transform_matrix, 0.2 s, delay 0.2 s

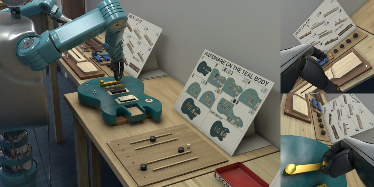R 500 -58 947, 0 -1 -100, 74 67 -1, 9, tips 15 35 124, 24 58 125, 6 59 125. L 420 318 1048, 0 0 -100, -100 0 0, 96, tips 15 12 123, 21 -106 124, 4 -106 125. Base. Camera -294 -1509 1612, 49 77 -41, 85 -53 1
right matrix: -0.667 0.745 -0.002 0.500 0.745 0.667 -0.006 -0.058 -0.003 -0.006 -1.000 0.947; gripper: 0.009; thumb: 0.015 0.035 0.124; index: 0.024 0.058 0.125; middle: 0.006 0.059 0.125
left matrix: -0.001 -1.000 0.003 0.420 -1.000 0.001 -0.001 0.318 0.001 -0.003 -1.000 1.048; gripper: 0.096; thumb: 0.015 0.012 0.123; index: 0.021 -0.106 0.124; middle: 0.004 -0.106 0.125
base: 0.000 0.000 0.000

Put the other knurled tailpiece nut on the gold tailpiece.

right matrix: -0.381 0.925 -0.003 0.501 0.925 0.381 -0.005 -0.057 -0.004 -0.005 -1.000 0.946; gripper: 0.000; thumb: 0.015 0.047 0.120; index: 0.023 0.053 0.123; middle: 0.006 0.054 0.123
